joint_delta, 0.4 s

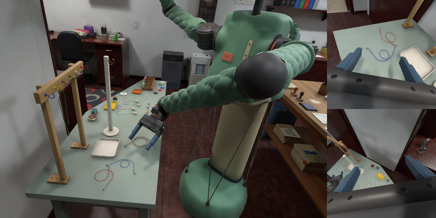R joints 69 111 -19 131 -83 82 31, 429 -559 1499, 77 -16 -62, -10 -99 14, 110. L joints 97 11 -127 116 -150 90 133, 705 -62 896, 83 14 -53, 16 -99 0, 91. Torso joints 712. Camera 1122 489 1461, -61 -62 -50, -74 67 7

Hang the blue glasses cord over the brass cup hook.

R501501497502499498500500 L460478465419446504523433 T502
